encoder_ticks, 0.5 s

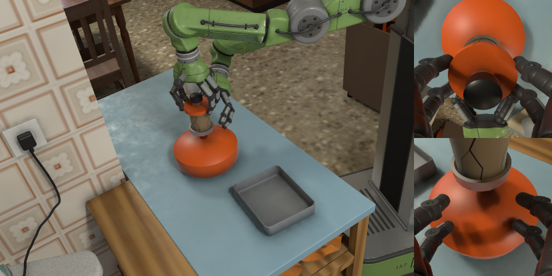R joints -5 2 29 57 70 -68 40, 620 17 100, 45 71 -54, 84 -54 -1, 75, tips 18 -45 147, 18 45 147, -18 45 147, -18 -46 147. L joints -13 40 27 36 133 130 -70, 651 67 203, 0 0 -100, 81 -59 0, 66, tips 19 41 146, 18 -41 147, -18 -41 146, -18 41 147. Torso joints 812. Base. Camera 762 1087 900, -9 -78 -62, -96 23 -14
1990,2070,2379,2698,2848,1271,2505,75,18,-45,147,18,45,147,-18,45,147,-18,-46,147,1902,2508,2356,2460,3561,3529,1250,66,19,41,146,18,-41,147,-18,-41,146,-18,41,147,812,0,0,2048

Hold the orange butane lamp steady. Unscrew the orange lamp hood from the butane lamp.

1986,2068,2375,2700,2842,1287,2497,75,18,-46,147,18,46,147,-18,45,147,-18,-43,147,1902,2537,2262,2553,3525,3579,1963,51,18,30,145,18,-25,145,-18,-25,145,-18,25,145,811,0,0,2048
